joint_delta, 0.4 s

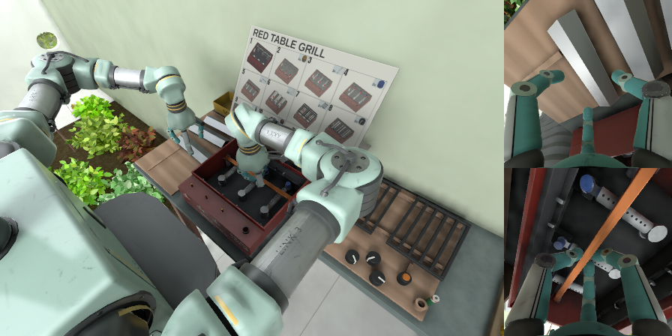R joints 88 6 -100 92 -128 96 59, 482 50 61, 10 0 -99, -99 0 -10, 14, tips 0 -17 147, 11 8 145, -11 8 146. L joints 91 61 -105 108 -121 92 16, 452 348 59, 0 0 -100, 100 -7 0, 80, tips 0 48 147, 42 -24 147, -42 -24 146. Torso joints 400. Base. Camera 147 -286 676, 44 47 -77, 67 -74 -7

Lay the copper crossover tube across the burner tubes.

R491494509447549506442486t500508497i496496497m505496497 L500500500500500500500499t500500500i500500500m500500500
